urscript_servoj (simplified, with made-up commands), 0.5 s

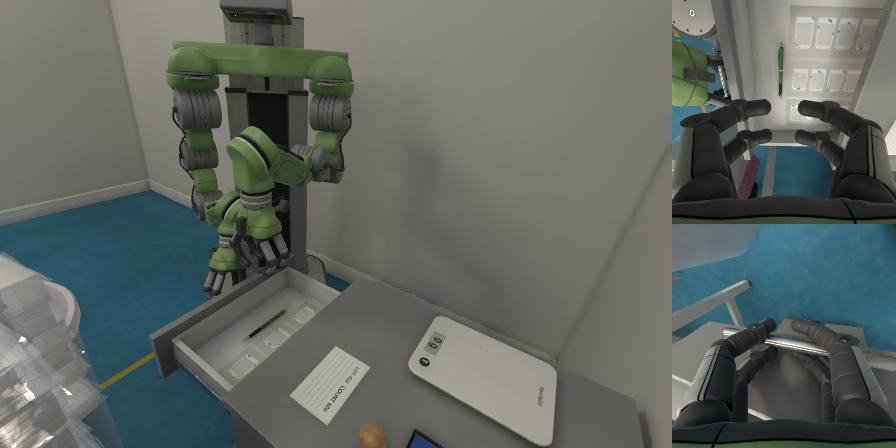R joints -25 -26 32 110 123 120 26, 424 -115 18, 39 -12 -91, -61 70 -35, 16, tips 19 -16 147, 18 16 147, -18 15 147, -18 -16 147. L joints -25 8 88 18 117 152 7, 514 -10 188, -1 0 -100, 71 71 0, 26, tips 18 21 131, 18 -21 131, -18 -21 131, -18 21 130. Torso joints 366. Camera 1094 42 581, -88 17 -44, 16 99 5
right: servoj([-0.4347, -0.4555, 0.5620, 1.9143, 2.1462, 2.0954, 0.4526])
right: rq_move(223)
right: set_thumb([0.019, -0.016, 0.147])
right: set_index([0.018, 0.016, 0.147])
right: set_middle([-0.018, 0.015, 0.147])
right: set_ring([-0.018, -0.016, 0.147])
left: servoj([-0.4442, 0.1417, 1.5324, 0.3158, 2.0427, 2.6460, 0.1293])
left: rq_move(203)
left: set_thumb([0.018, 0.021, 0.131])
left: set_index([0.018, -0.021, 0.131])
left: set_middle([-0.018, -0.021, 0.131])
left: set_ring([-0.018, 0.021, 0.130])
set_torso([0.366])

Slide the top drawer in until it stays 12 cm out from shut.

right: servoj([-0.4701, -0.1517, 0.5372, 1.6429, 2.2176, 2.1182, 0.5039])
right: rq_move(227)
right: set_thumb([0.018, -0.015, 0.146])
right: set_index([0.018, 0.015, 0.147])
right: set_middle([-0.018, 0.016, 0.147])
right: set_ring([-0.018, -0.015, 0.147])
left: servoj([-0.2473, 0.4417, 1.3018, 0.2217, 2.0957, 2.5749, -0.0112])
left: set_index([0.018, -0.021, 0.130])
left: set_middle([-0.018, -0.021, 0.130])
